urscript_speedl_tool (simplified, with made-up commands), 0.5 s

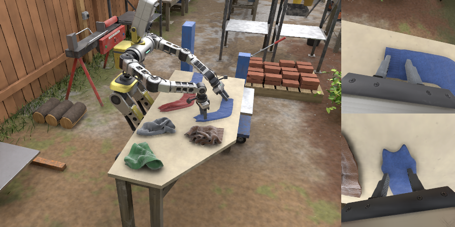R 226 1014 1486, 16 99 5, -32 0 95, 46. L 418 1011 1709, 65 73 -22, -31 0 -95, 38. Base. Camera 1803, 1 56 83, 100 -1 0

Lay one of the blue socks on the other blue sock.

right: speedl(in_tool([0.000, 0.001, 0.008, 0.00, 0.00, 0.00]), a=5)
right: rq_move(163)
left: speedl(in_tool([-0.005, 0.000, 0.006, 0.00, 0.00, 0.00]), a=5)
left: rq_move(166)
set_base([0.000, 0.000, 0.000])
